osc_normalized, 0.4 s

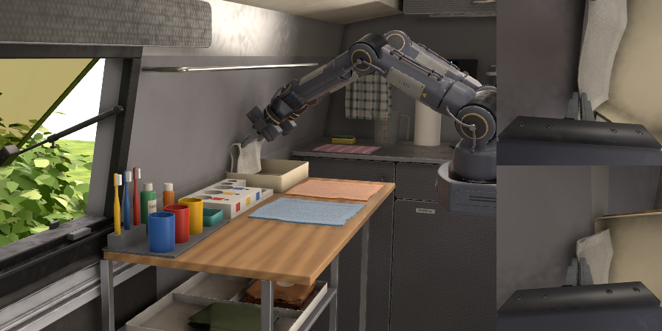R 778 -137 972, 74 0 -67, -67 0 -74, 4. L 776 22 970, 74 0 -67, -67 0 -74, 4. Base. Camera 20 1994 1239, 35 -92 -16, -94 -35 0

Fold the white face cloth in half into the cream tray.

[-0.088, -0.001, -0.103, -0.003, 0.068, 0.000, 1.00, -0.089, 0.000, -0.100, 0.003, 0.066, 0.000, 0.95, 0.000, 0.000, 0.000]
